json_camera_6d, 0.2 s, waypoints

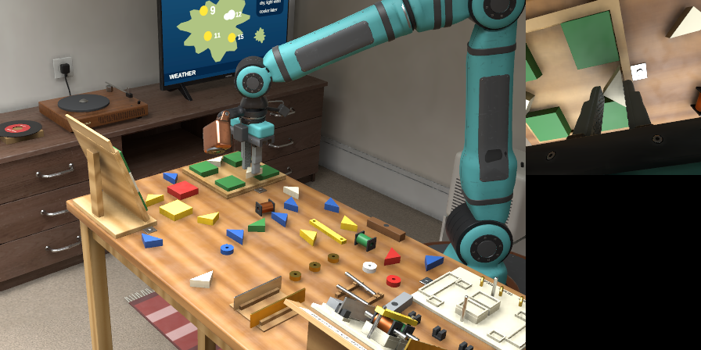R -29 -22 1594, -3 91 42, 65 34 -68, 25. Base. Camera 702, 3 -91 -42
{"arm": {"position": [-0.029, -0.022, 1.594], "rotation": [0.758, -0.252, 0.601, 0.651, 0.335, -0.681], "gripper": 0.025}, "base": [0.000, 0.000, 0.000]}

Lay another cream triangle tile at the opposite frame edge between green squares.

{"arm": {"position": [-0.029, -0.016, 1.598], "rotation": [0.758, -0.253, 0.601, 0.651, 0.335, -0.681], "gripper": 0.015}, "base": [0.000, 0.000, 0.000]}
